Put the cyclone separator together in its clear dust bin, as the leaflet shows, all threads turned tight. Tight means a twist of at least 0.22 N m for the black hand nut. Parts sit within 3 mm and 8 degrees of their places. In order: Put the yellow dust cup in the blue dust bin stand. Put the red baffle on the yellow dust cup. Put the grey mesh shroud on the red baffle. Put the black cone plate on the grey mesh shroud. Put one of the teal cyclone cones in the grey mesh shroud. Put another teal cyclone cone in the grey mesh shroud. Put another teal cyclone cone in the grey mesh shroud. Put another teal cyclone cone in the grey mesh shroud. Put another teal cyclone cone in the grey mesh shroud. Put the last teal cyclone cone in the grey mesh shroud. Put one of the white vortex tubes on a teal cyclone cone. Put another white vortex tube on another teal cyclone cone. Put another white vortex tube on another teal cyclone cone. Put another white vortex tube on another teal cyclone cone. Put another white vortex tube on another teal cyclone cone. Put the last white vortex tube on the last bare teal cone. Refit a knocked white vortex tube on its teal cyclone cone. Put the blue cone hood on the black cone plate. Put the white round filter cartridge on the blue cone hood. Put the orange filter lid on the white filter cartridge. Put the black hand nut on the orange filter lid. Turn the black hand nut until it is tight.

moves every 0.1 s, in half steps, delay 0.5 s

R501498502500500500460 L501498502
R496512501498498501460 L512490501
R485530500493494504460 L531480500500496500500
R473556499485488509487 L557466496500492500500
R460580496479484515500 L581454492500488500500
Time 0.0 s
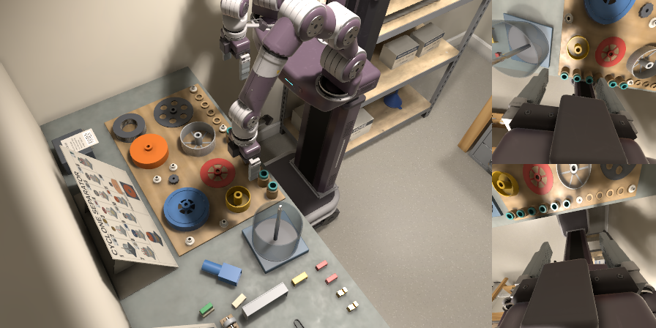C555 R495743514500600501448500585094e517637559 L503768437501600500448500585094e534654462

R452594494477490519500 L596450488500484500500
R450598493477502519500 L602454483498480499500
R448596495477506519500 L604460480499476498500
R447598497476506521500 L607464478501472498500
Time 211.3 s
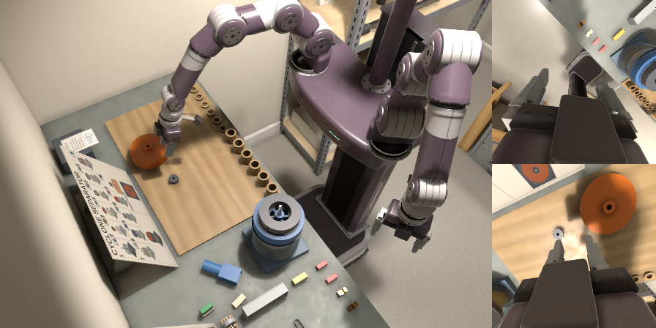C555 R435797475480598491465501594044e489687495 L596749369500600500410500544094e601639414

R494500507
R499500502
hold
hold
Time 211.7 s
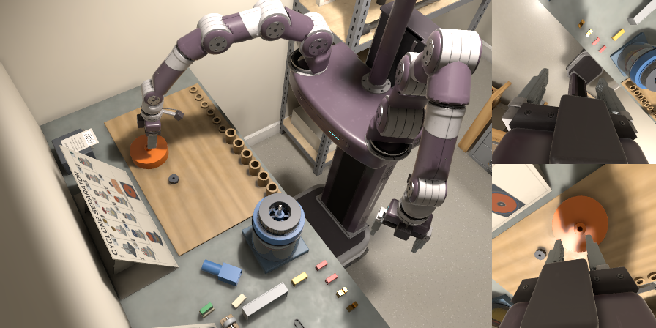C555 R420803488483598496478500597044e481700502 L596749369500600500410500544094e601639414

hold
hold
R502498501
R502498499
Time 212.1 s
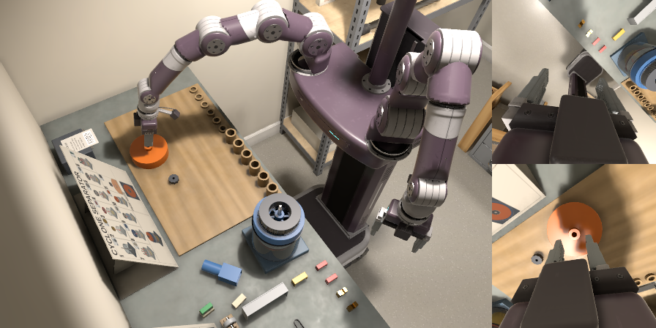C555 R419804489483598497479500598044e480701502 L596749369500600500410500544094e601639414

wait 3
R499516502
R498534501
R496546501
R494544500
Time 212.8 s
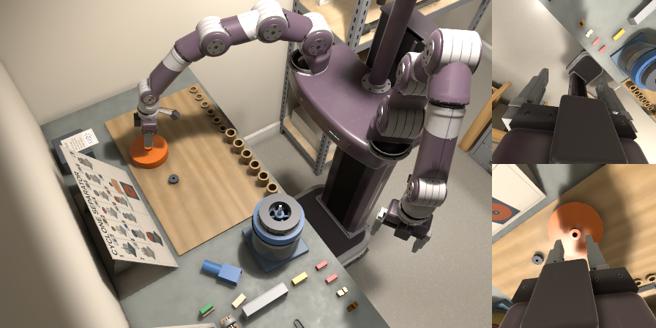C555 R419804489483598497479500598044e480701502 L596749369500600500410500544094e601639414

R496534501
R498522501
hold
hold
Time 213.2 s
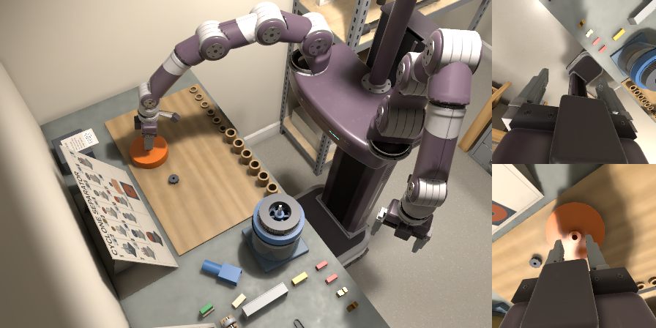C555 R418808489483599497479500598044e480705502 L596749369500600500410500544094e601639414

R502500501
R502500501500500500460
R502500501500500500460
R502500501500500500461
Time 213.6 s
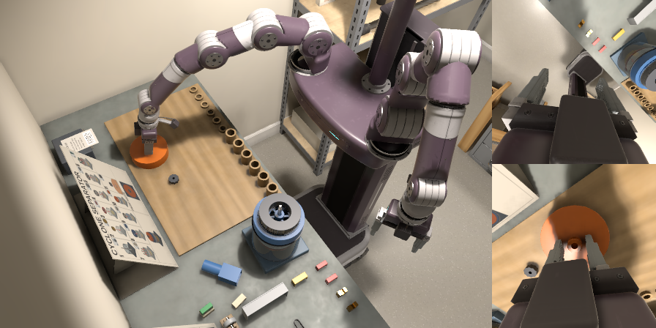C555 R417815489483599497479500598044e479713502 L596749369500600500410500544094e601639414

hold
R502498501
R504484499
R508464494
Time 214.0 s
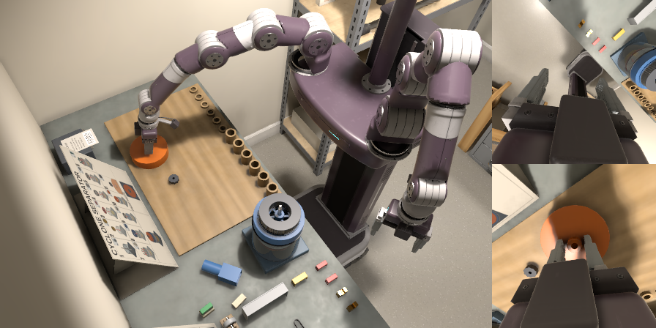C555 R417815489483598497479500598026e479713502 L596749369500600500410500544094e601639414

R527448474500496500500
R551440453500490500500
R566440439500484500500
R571446432501482498500
R572450428499480498500
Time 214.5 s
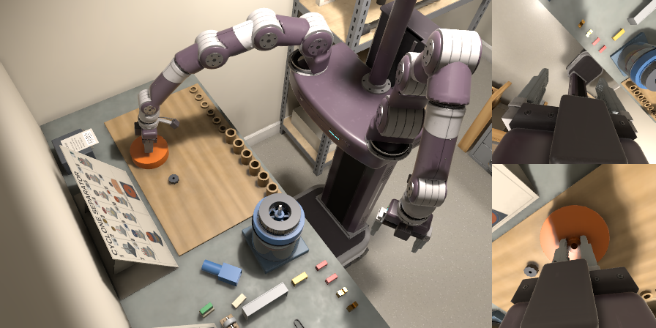C555 R417814489483599497479500598026e479712502 L596749369500600500410500544094e601639414

R572450428499478498500
R574450430501478498500
R573450432501478498500
R574450430499476498500
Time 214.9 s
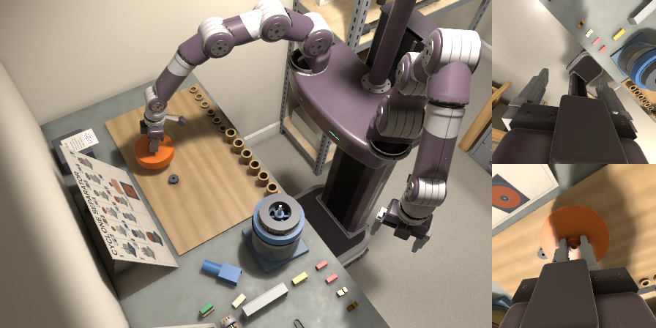C555 R428802478482598495471499596026e486693495 L596749369500600500410500544094e601639414

R572450430499476498500
R572450430501476498500
R572450430501476498500
R574450430499474498500
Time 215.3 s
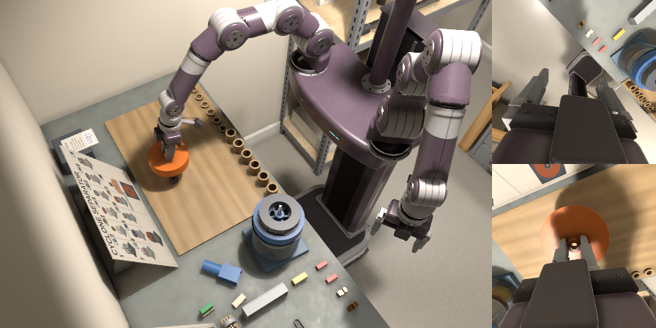C555 R441793465483598493458499591026e493683489 L596749369500600500410500544094e601639414

R574448430498474499500
R573450432500474500500
R573450432501474498500
R572450430499474498500
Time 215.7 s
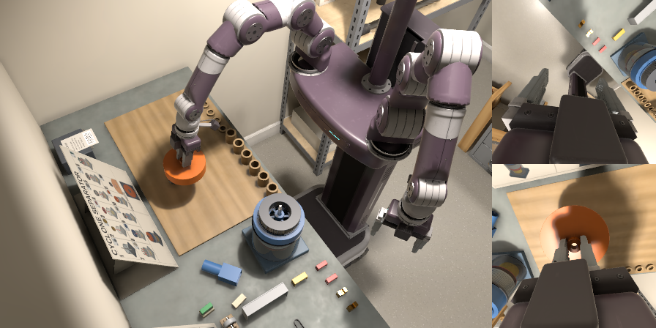C555 R456782450485598491444499583026e503674483 L596749369500600500410500544094e601639414

R572448430499476498500
R571448432499476498500
R571448432498476499500
R571452434500476500500
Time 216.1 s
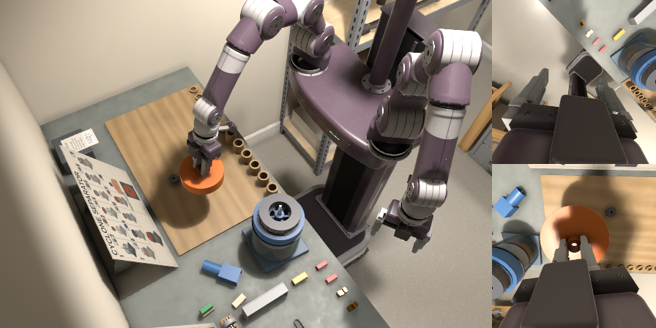C555 R472772436487598488430499571025e514666478 L596749369500600500410500544094e601639414

R566454439500478500500
R549466455499484498500
R530476473499490498500
R513488489
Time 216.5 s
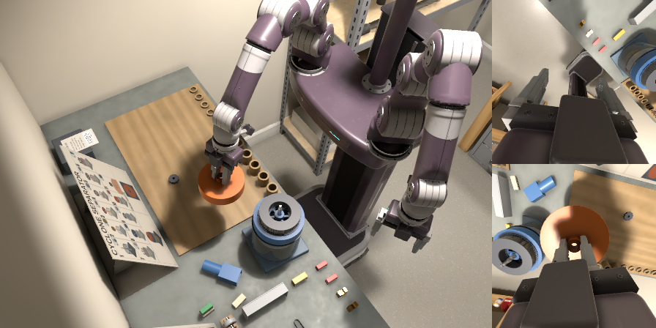C555 R487762421490599486418500557025e524661474 L596749369500600500410500544094e601639414

R507494496500498500500
hold
hold
hold
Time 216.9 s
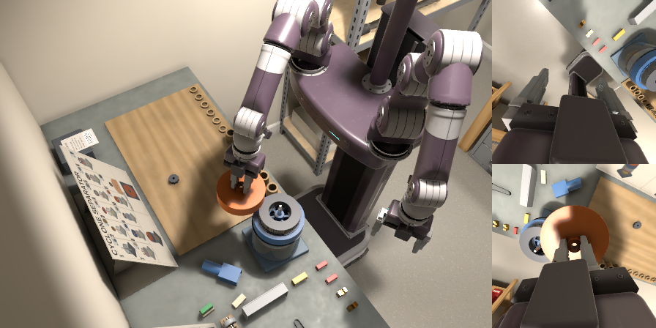C555 R500753408492599485410499545025e531660470 L596749369500600500410500544094e601639414

hold
hold
R498496506
hold
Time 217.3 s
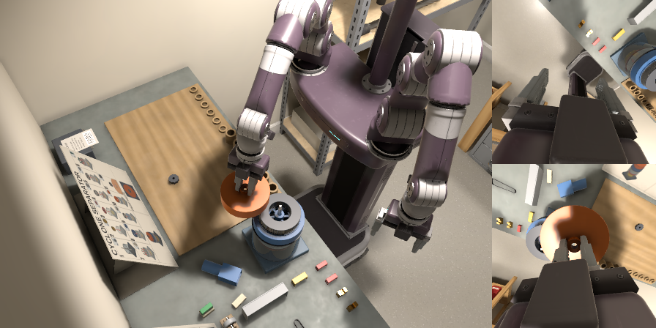C555 R502752406493599485409500542025e532660470 L596749369500600500410500544094e601639414

hold
hold
R521498499498494499500
R541498494498490499500
R563496489500484500500
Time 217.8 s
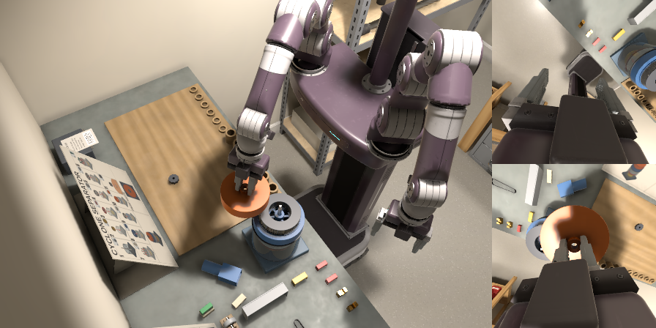C555 R502752406493599485409500542025e532660470 L596749369500600500410500544094e601639414

R578496485500480500500
R583498484500480500500
R578502485500480500500
R556512490500486500500
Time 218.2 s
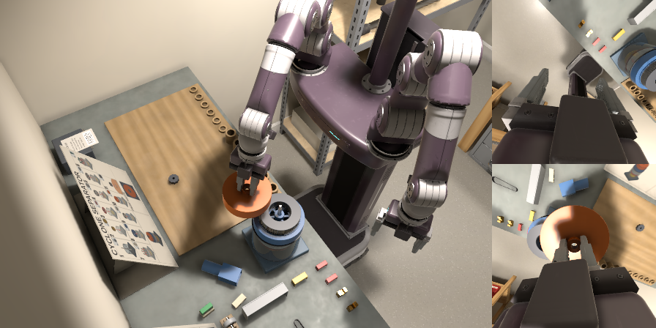C555 R504752406493599484408500540025e532659470 L596749369500600500410500544094e601639414

R534524496499492498500
R516534500
R505542503
R499544502
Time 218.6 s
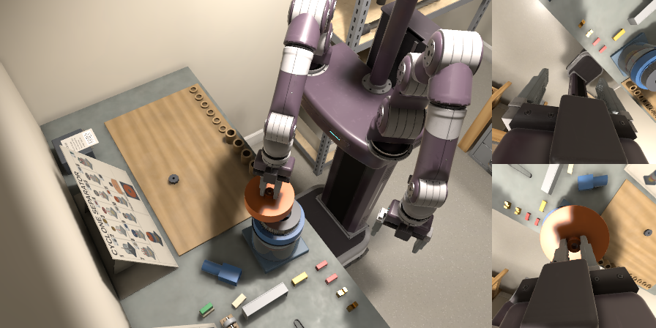C555 R520752402495599484404499527025e539658469 L596749369500600500410500544094e601639414

R499544504500502500500
R501542504
R501538502
R501528504
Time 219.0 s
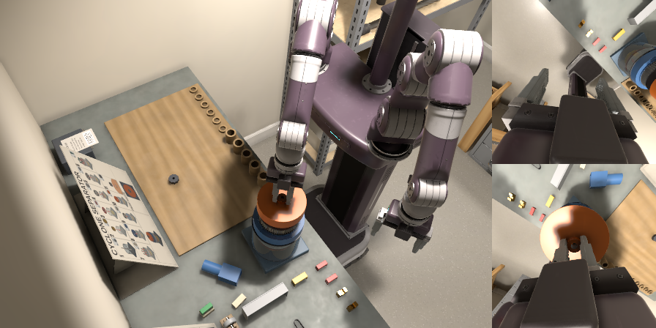C555 R527758401496599483402500522025e542660467 L596749369500600500410500544094e601639414

R499518504
R501508504
hold
hold
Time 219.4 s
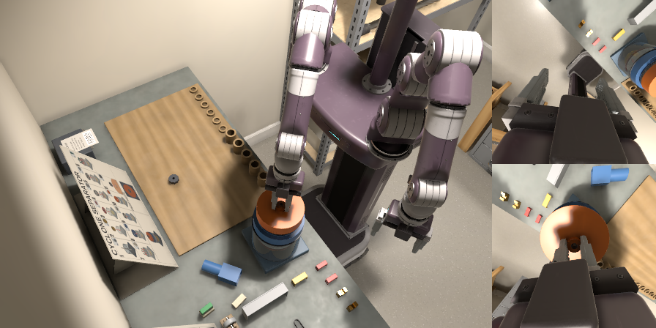C555 R527768401496599484403500523025e541665463 L596749369500600500410500544094e601639414

R501500502500500500511
hold
R501498504
hold
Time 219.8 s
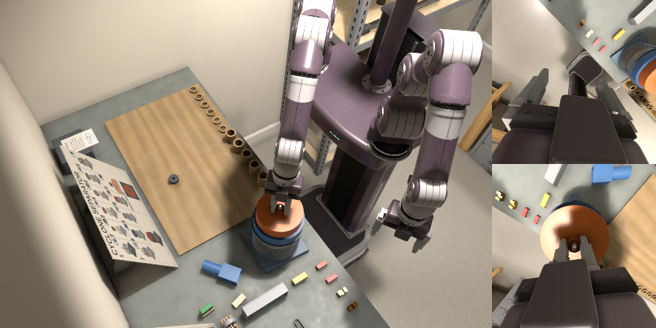C555 R527771401496599483403500523025e541667461 L596749369500600500410500544094e601639414

R501488504
R500470506
R497458520
R489458541500502500500
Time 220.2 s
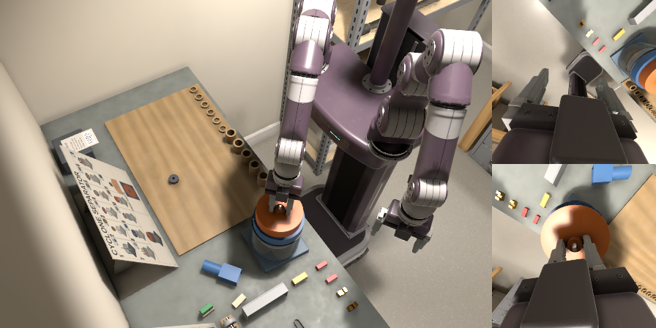C555 R527772401496599484403500523036e541668461 L596749369500600500410500544094e601639414

R473472563502510501514
R456492583504518499500
R438516587507522498500
R424534577506526500500
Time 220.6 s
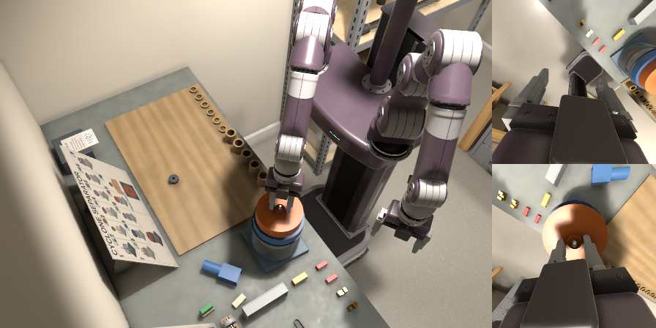C555 R527768402496599483403500523036e541666463 L596749369500600500410500544094e601639414

R414546567506528500500
R411550555504528499500
R412554552504528499500
R413556550504528499500
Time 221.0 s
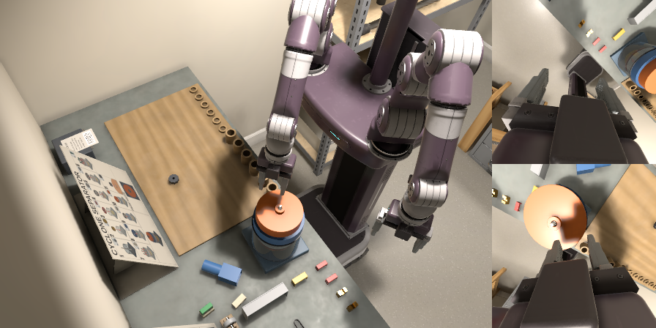C555 R520764416495599485405500531050e539658471 L596749369500600500410500544094e601639414

R410556551504528499500
R409556549504526499500
R411556549504526499500
R411554549504526499500
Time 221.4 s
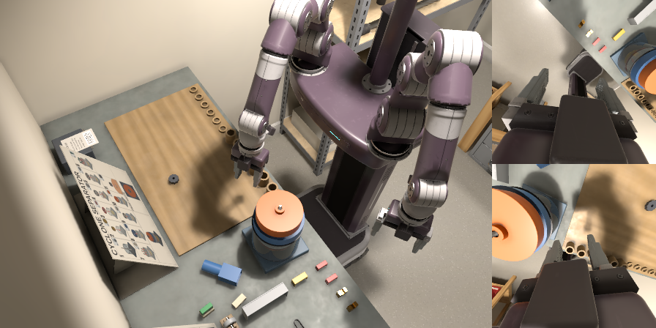C555 R502773428495599489413501549050e529661473 L596749369500600500410500544094e601639414

R410554551502526499500
R411556549502524499500
R411556549502524499500
R411556549504522499500
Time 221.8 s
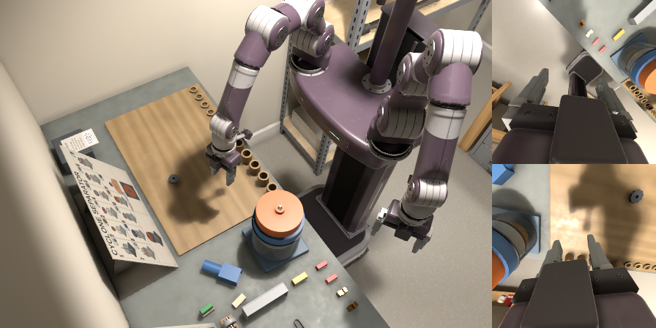C555 R483786438495600494424500565050e516671473 L596749369500600500410500544094e601639414

R413554548502520499500
R416554546502520499500
R430544540502516499500
R451530529502510501500
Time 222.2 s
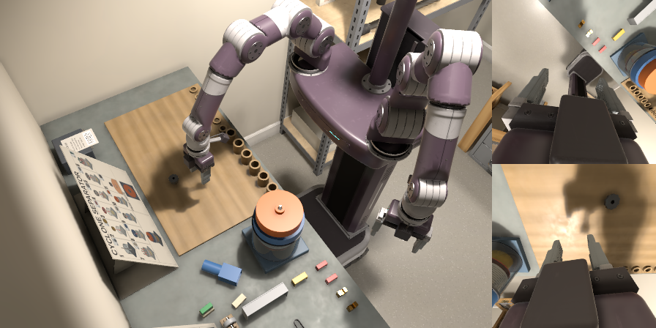C555 R465798448498600497437501578050e502683476 L596749369500600500410500544094e601639414

R473516516499506502500
R489508510499504502500
R495500503
R499500502
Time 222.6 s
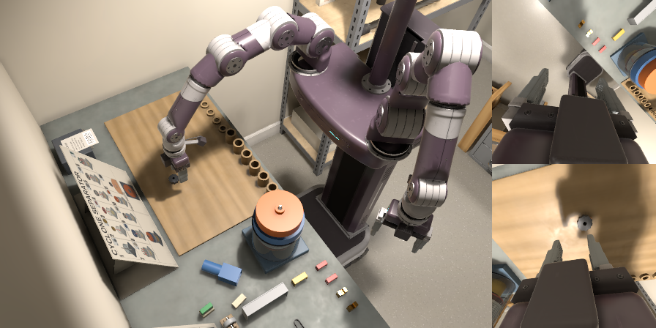C555 R447809457500600500449500586050e490699481 L596749369500600500410500544094e601639414

hold
hold
hold
hold
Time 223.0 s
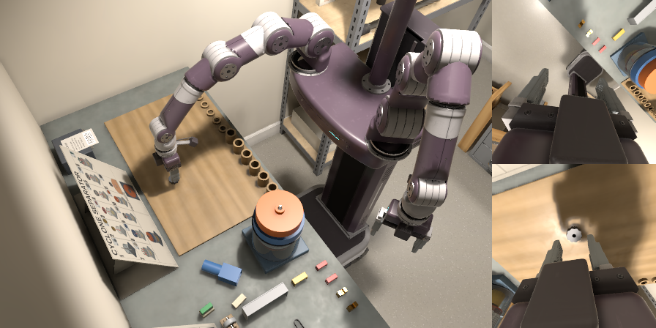C555 R441812460500600500453500588050e486707483 L596749369500600500410500544094e601639414

R502498501
R502498499
hold
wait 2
R501516502
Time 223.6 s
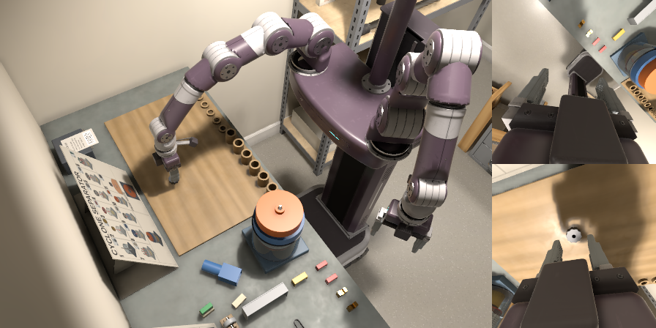C555 R441812460500600500453500588050e486707483 L596749369500600500410500544094e601639414

R501534502
R499546502
R499546502
R500534500
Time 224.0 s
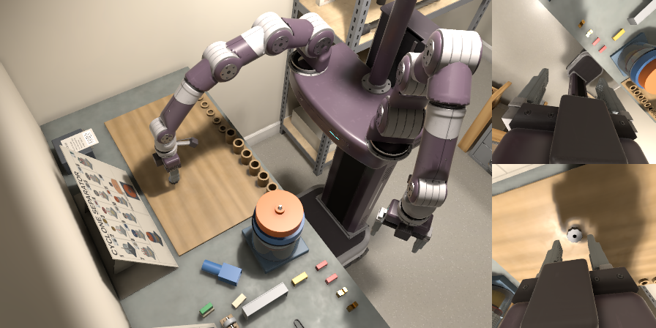C555 R441812459500600500453500588050e487707483 L596749369500600500410500544094e601639414

R502522501
hold
hold
hold
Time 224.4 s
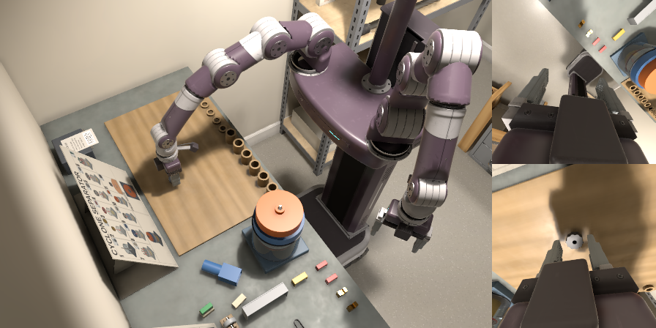C555 R441820460500600500453500588050e486713483 L596749369500600500410500544094e601639414

R501498502500500500460
R501498502500500500460
R499498502500500500461
hold
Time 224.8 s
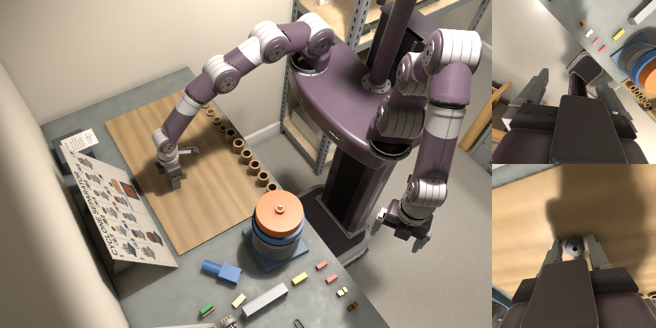C555 R441824459500600500453500588050e486718483 L596749369500600500410500544094e601639414

R502496501
R504480499
R510460494
R532442481500492500500
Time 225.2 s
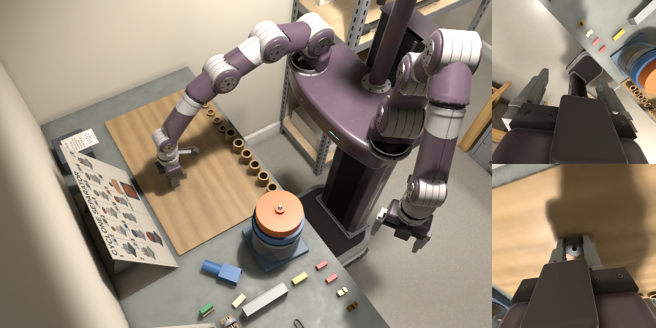C555 R441824460500600500453500588035e486718483 L596749369500600500410500544094e601639414

R555432465500482500500
R572428455501476498500
R577430450501472498500
R577434450501470498500
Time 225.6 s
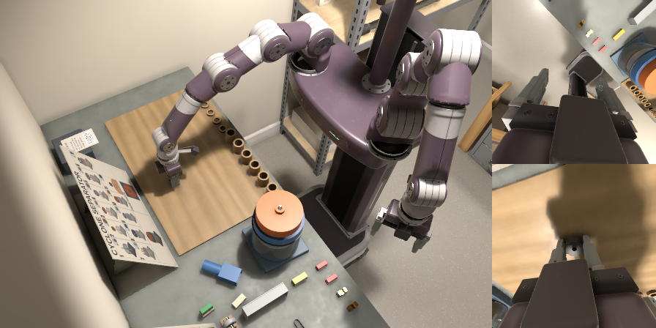C555 R441822459500600500453500588035e486717482 L596749369500600500410500544094e601639414

R577436450501468498500
R577436450501468496500
R578434448501468496500
R580434448501468498500
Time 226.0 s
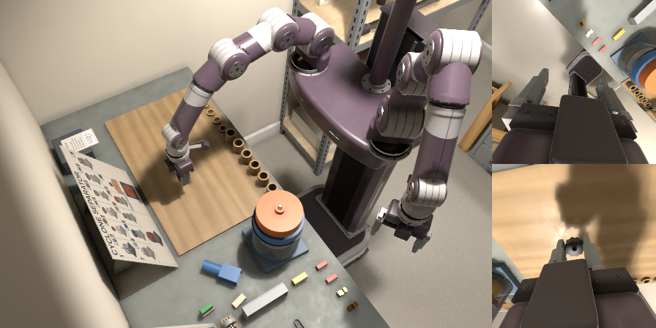C555 R453808451499600500442499581035e492700478 L596749369500600500410500544094e601639414

R580434448501466498500
R577434450501466498500
R577434450501466498500
R577436450501466498500
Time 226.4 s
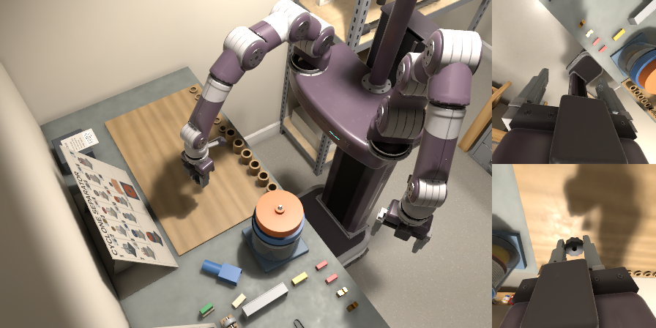C555 R469794440499600500425499566035e502686472 L596749369500600500410500544094e601639414

R577436450501466498500
R578434448499466498500
R580440448499466498500
R582448447501466498500
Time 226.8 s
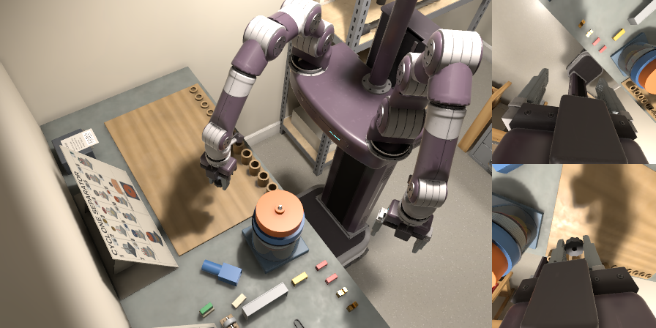C555 R485781429499600500411499546035e514675469 L596749369500600500410500544094e601639414

R585456444501464498500
R587468442501464498500
R584480447500468500500
R564490461498476499500
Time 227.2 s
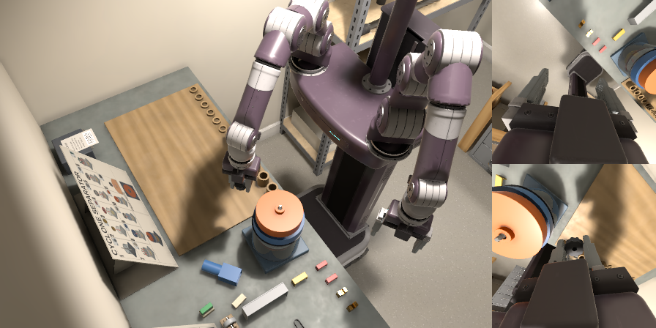C555 R501767418499600500403499523035e526667467 L596749369500600500410500544094e601639414

R539494477499484498500
R519498490499492498500
R509498496
hold
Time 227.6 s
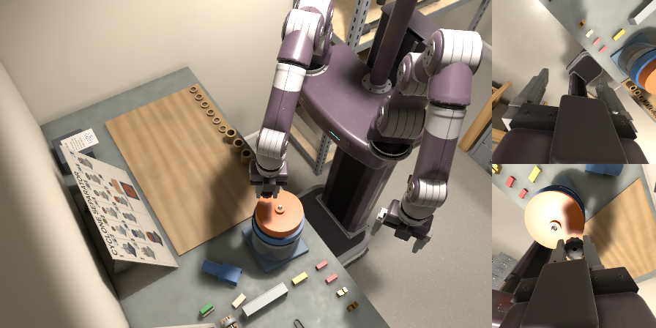C555 R519760406500600501400500497035e536665463 L596749369500600500410500544094e601639414

hold
hold
hold
hold
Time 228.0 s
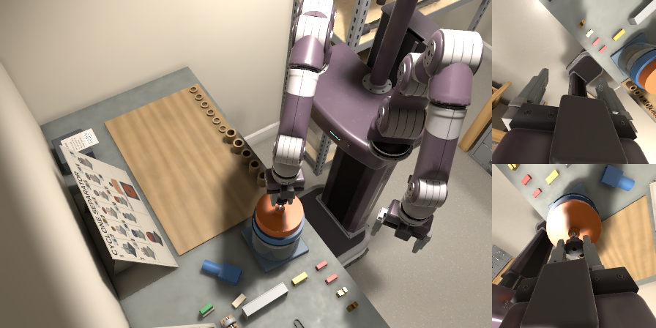C555 R527759401500600500401500487035e540666460 L596749369500600500410500544094e601639414

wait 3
R501514504
R499528504
R499530504
R499522502
R501518504
R501516504
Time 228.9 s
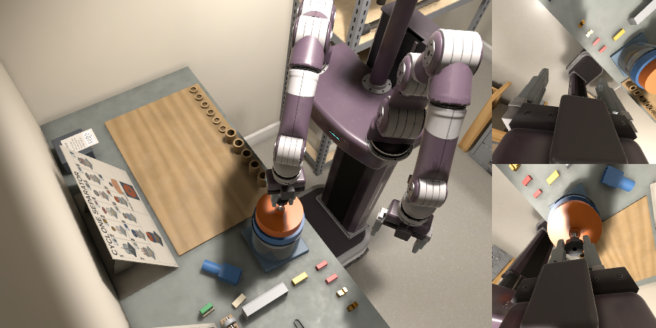C555 R527759401500600500401500487035e541666460 L596749369500600500410500544094e601639414

R501514504
R501512502
hold
hold
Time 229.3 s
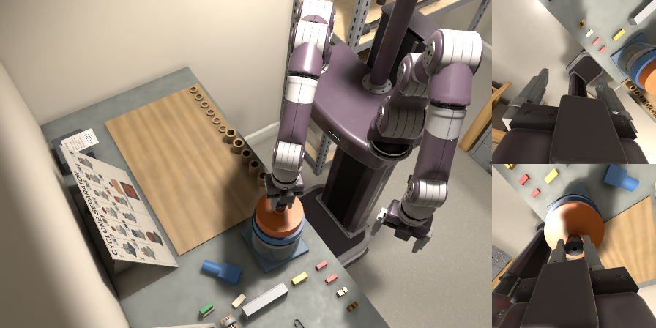C555 R527765401500600500401500487035e540669458 L596749369500600500410500544094e601639414

R501504502500546500500
R501504502500592500500
R501504502500610500500
R501504502500612500500
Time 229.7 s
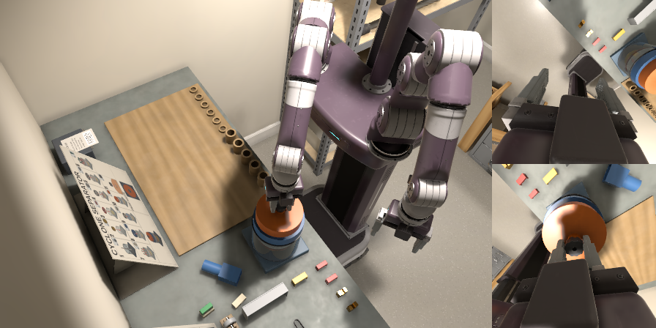C555 R527768401500600500401500487035e540670457 L596749369500600500410500544094e601639414

R503504503500612500500
R503502503500614500500
R503502503501612498500
R504502501498612499500
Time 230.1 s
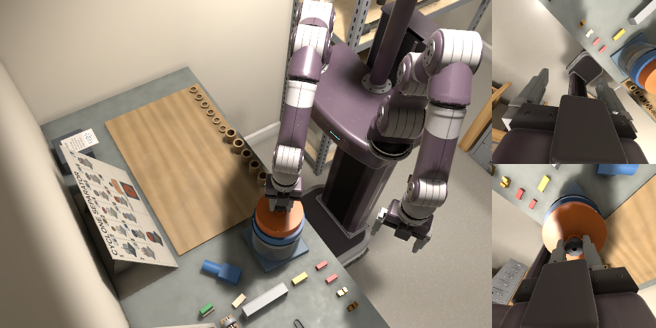C555 R527768401500600500402500519035e540671457 L596749369500600500410500544094e601639414

R504502501498612499500
R504502501499614498500
R504502499499612498500
R504500499498612499500
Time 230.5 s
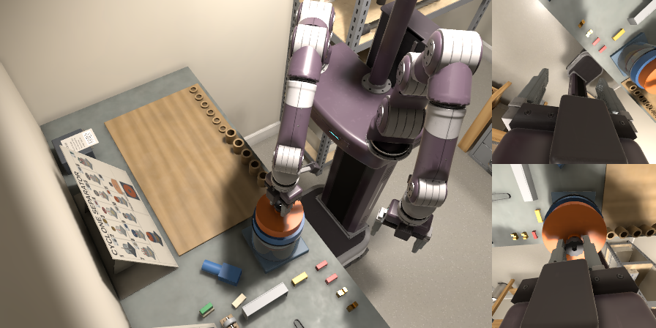C555 R526768401500600500448499585035e540671457 L596749369500600500410500544094e601639414

R504500499498612499500
R504500499498612499500
R502500499498614499500
R503500497498606499500
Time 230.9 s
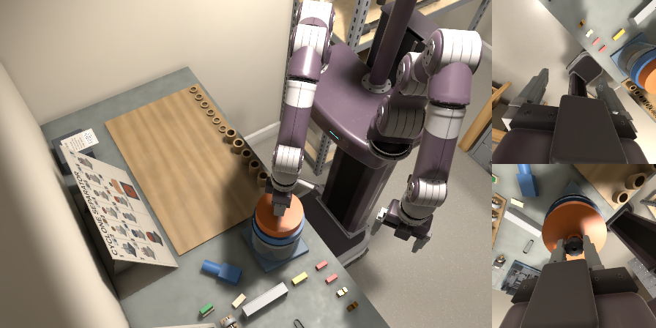C555 R526768402500600501526500597035e540671457 L596749369500600500410500544094e601639414

R503500497498568499500
hold
hold
hold
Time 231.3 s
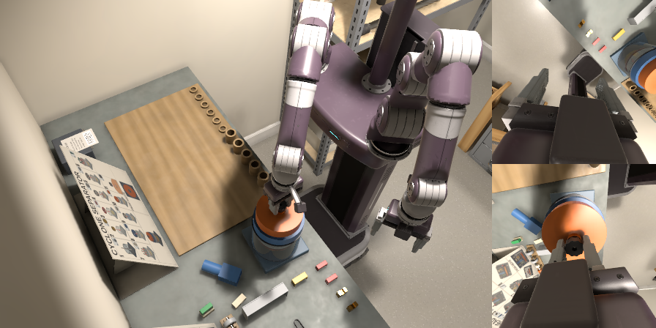C555 R526768402500600501588500547035e540670457 L596749369500600500410500544094e601639414

R502500499498502499515
R502500499498494499500
R500500500498456499500
R499498504500418500500
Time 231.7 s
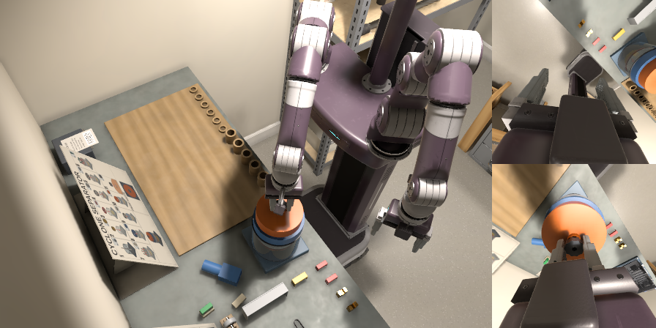C555 R527768402500600501600500498035e540671457 L596749369500600500410500544094e601639414

R498496506500398500500
R499496504498394499500
R499498502498396499500
R500500500499396502500
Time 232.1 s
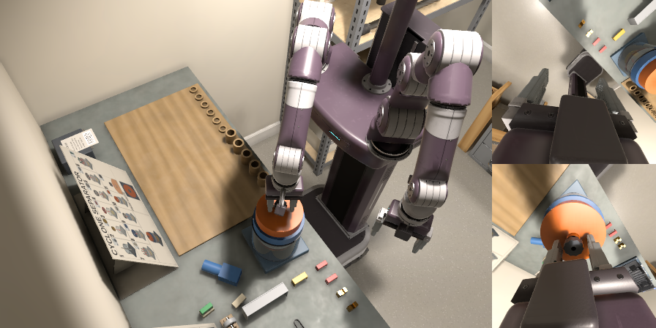C555 R527768401500600501600500504050e540671457 L596749369500600500410500544094e601639414

R500498500499394502500
R501498502500392500500
R501498502500394500500
R499498502500396500500
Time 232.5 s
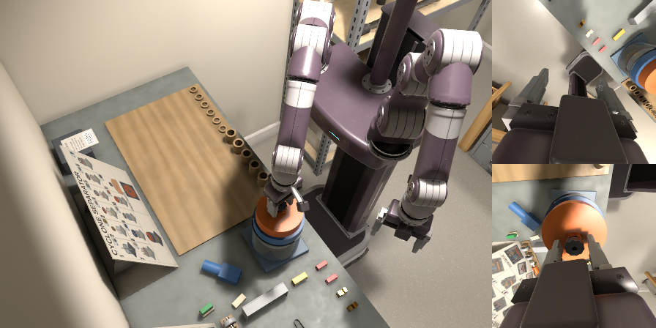C555 R527768401500600500572500570050e540670457 L596749369500600500410500544094e601639414

R499498502500394500500
R501498502500394500500
R501498502500394500500
R501498502499394502500
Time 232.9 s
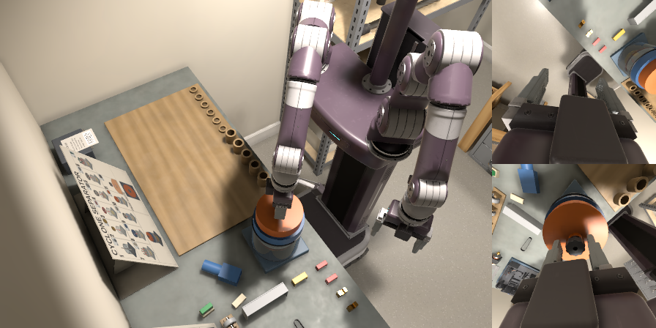C555 R527768401500600500501500600050e540670457 L596749369500600500410500544094e601639414

R501498502499394502500
R503498503500394500500
R503498503500396500500
R501500502500394500500
